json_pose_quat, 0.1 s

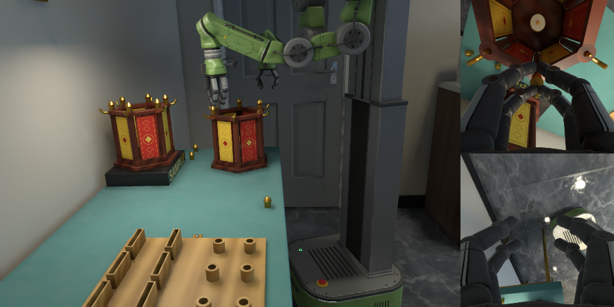R 152 -616 191, 0 0 -100, -90 43 0, 51, tips 18 -33 147, 18 33 147, -18 32 146, -18 -32 146. L 523 45 245, -3 -1 -100, -24 97 0, 0, tips 18 6 147, 18 -8 147, -18 -7 147, -18 8 147. Base. Camera 681 1294 455, -14 -94 -31, -98 17 -6
{"right": {"position": [0.152, -0.616, 0.191], "rotation": [0.001, -0.533, 0.846, -0.001], "gripper": 0.051, "thumb": [0.018, -0.033, 0.147], "index": [0.018, 0.033, 0.147], "middle": [-0.018, 0.032, 0.146], "ring": [-0.018, -0.032, 0.146]}, "left": {"position": [0.523, 0.045, 0.245], "rotation": [0.013, 0.121, -0.993, 0.001], "gripper": 0.000, "thumb": [0.018, 0.006, 0.147], "index": [0.018, -0.008, 0.147], "middle": [-0.018, -0.007, 0.147], "ring": [-0.018, 0.008, 0.147]}, "base": [0.000, 0.000, 0.000]}

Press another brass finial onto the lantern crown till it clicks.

{"right": {"thumb": [0.018, -0.034, 0.147], "ring": [-0.018, -0.033, 0.146]}, "left": {"position": [0.523, 0.045, 0.240], "thumb": [0.018, 0.000, 0.144], "index": [0.018, 0.001, 0.143], "middle": [-0.018, 0.001, 0.143], "ring": [-0.018, 0.000, 0.144]}}
